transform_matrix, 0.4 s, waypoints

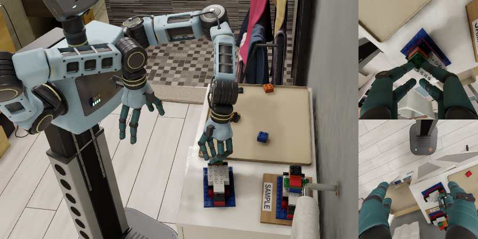R 338 -85 285, 0 0 -100, 0 100 0, 112, tips 19 -66 131, 19 66 131, -19 66 131, -19 -66 131. L 479 52 99, -5 -26 -97, 97 -22 1, 14, tips 19 14 131, 19 -16 131, -19 -11 129, -19 9 129. Base. Camera 984 -759 1062, -47 61 -64, 83 55 -8
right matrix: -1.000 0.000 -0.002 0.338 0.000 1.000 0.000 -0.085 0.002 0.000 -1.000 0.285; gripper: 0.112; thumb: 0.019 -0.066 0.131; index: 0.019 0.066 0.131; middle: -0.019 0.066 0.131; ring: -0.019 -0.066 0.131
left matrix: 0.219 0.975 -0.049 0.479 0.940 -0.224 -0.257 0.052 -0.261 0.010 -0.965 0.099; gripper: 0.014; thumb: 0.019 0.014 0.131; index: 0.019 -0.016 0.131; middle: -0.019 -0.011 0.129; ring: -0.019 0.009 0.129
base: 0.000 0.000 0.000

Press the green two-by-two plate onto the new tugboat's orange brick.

right matrix: -1.000 0.000 -0.001 0.338 0.000 1.000 0.000 -0.085 0.001 0.000 -1.000 0.285
left matrix: 0.217 0.975 -0.054 0.479 0.940 -0.223 -0.257 0.052 -0.263 0.005 -0.965 0.089; gripper: 0.000; thumb: 0.019 0.010 0.130; index: 0.019 -0.011 0.129; ring: -0.019 0.010 0.129
